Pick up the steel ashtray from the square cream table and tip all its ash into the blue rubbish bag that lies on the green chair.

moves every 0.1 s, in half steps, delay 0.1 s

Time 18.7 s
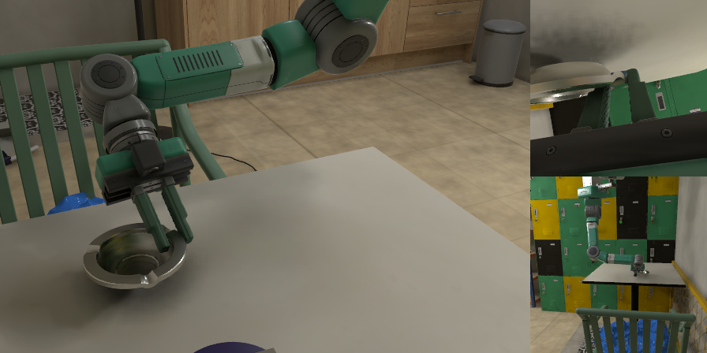C529 R478596386544558432585498553020e531547459

R500516500
hold
hold
hold
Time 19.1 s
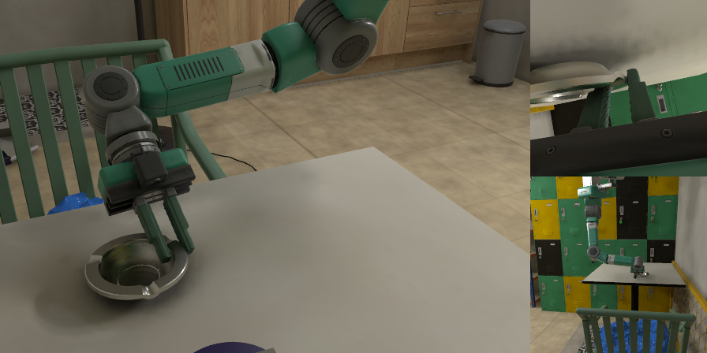C529 R478598386544559432585498553020e531547459

R500500500499500498520
hold
hold
hold
R497488504
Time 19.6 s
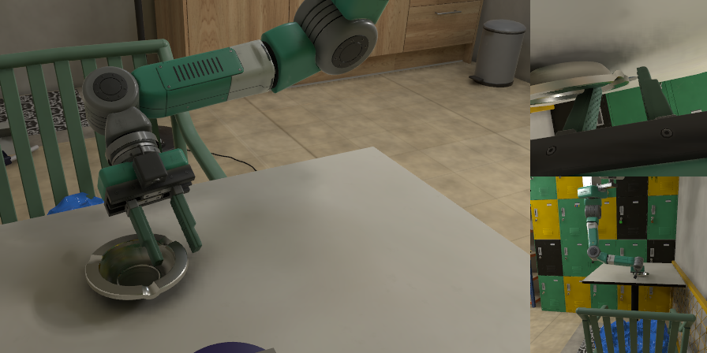C529 R478598386544558432585498553040e531547459

R493470508
R484450521502500499540
R474434537502500499540
R469432546500500500540
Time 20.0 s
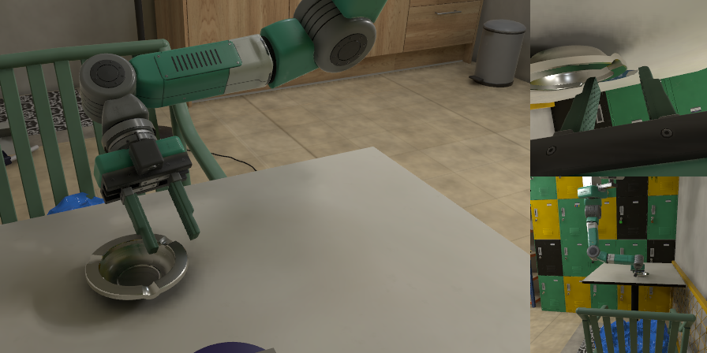C529 R475589390544559432585497553076e529545462

R471442545500500500534
R480462532
R489482514
hold
